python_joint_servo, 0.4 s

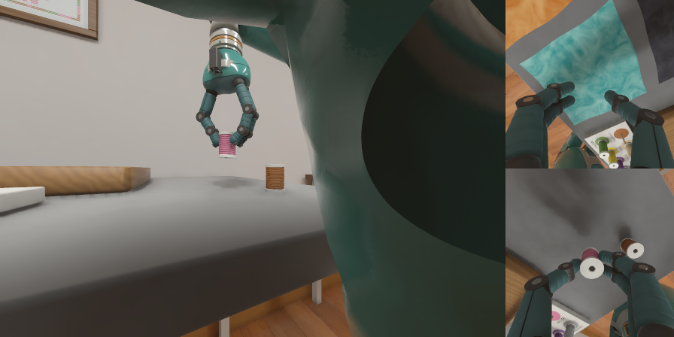R joints 141 91 -72 124 -60 101 38, 407 -233 93, -1 0 -100, -87 -49 1, 23, tips 0 -20 145, 12 21 146, -12 21 146. L joints 130 92 -68 74 -81 113 -36, 549 456 121, 1 -1 -100, 63 -78 1, 43, tips 0 31 145, 12 -30 146, -12 -30 147. Torso joints 240. Base. Head -43 0. Camera 150 -61 37, 74 -68 0, -68 -74 0
right.servo_j([2.452, 1.584, -1.259, 2.161, -1.050, 1.765, 0.671])
right.gripper.move(0.023)
right.move_thumb(0.000, -0.020, 0.145)
right.move_index(0.012, 0.021, 0.146)
right.move_middle(-0.012, 0.021, 0.146)
left.servo_j([2.263, 1.598, -1.179, 1.292, -1.418, 1.971, -0.627])
left.gripper.move(0.043)
left.move_thumb(0.000, 0.031, 0.145)
left.move_index(0.012, -0.030, 0.146)
left.move_middle(-0.012, -0.030, 0.147)
torso.move(0.240)
base.move(0.000, 0.000, 0.000)
head.move(-0.743, -0.001)

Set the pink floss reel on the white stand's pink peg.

right.servo_j([2.540, 1.366, -1.256, 2.078, -1.001, 1.774, 0.837])
right.gripper.move(0.009)
right.move_thumb(0.000, -0.010, 0.142)
right.move_index(0.012, 0.013, 0.144)
right.move_middle(-0.012, 0.014, 0.144)
left.servo_j([2.260, 1.599, -1.180, 1.295, -1.417, 1.969, -0.626])
left.gripper.move(0.044)
torso.move(0.241)
